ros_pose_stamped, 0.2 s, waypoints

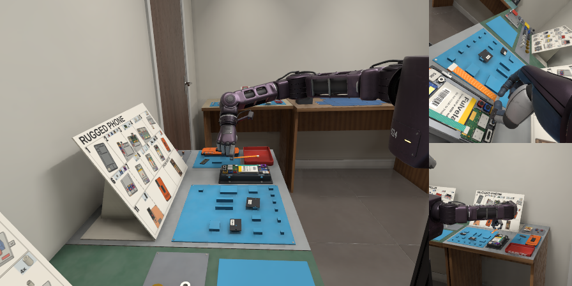R 531 -187 78, -3 0 -100, -2 100 0, 4, tips 14 26 91, 15 47 92, 5 37 55, -8 35 50, -18 34 45. Base. Camera 432 606 411, 18 -93 -32, -98 -18 -4
pose: {position: {x: 0.5308, y: -0.1869, z: 0.0778}, orientation: {x: 0.009, y: -1.000, z: 0.001, w: 0.013}}
gripper: {position: 0.0035}
thumb: {thumb_x: 0.0140, thumb_y: 0.0261, thumb_z: 0.0907}
index: {index_x: 0.0154, index_y: 0.0470, index_z: 0.0922}
middle: {middle_x: 0.0053, middle_y: 0.0374, middle_z: 0.0549}
ring: {ring_x: -0.0081, ring_y: 0.0351, ring_z: 0.0496}
little: {little_x: -0.0182, little_y: 0.0340, little_z: 0.0450}
base: {forward: 0.0000, left: 0.0000, turn_left: 0.000}

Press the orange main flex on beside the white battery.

pose: {position: {x: 0.5241, y: -0.2070, z: 0.0720}, orientation: {x: 0.010, y: -1.000, z: 0.002, w: 0.014}}
gripper: {position: 0.0006}
thumb: {thumb_x: 0.0142, thumb_y: 0.0307, thumb_z: 0.0881}
index: {index_x: 0.0159, index_y: 0.0432, index_z: 0.0900}
middle: {middle_x: 0.0052, middle_y: 0.0369, middle_z: 0.0557}
little: {little_x: -0.0180, little_y: 0.0335, little_z: 0.0453}
base: {forward: -0.0002, left: -0.0001, turn_left: 0.000}
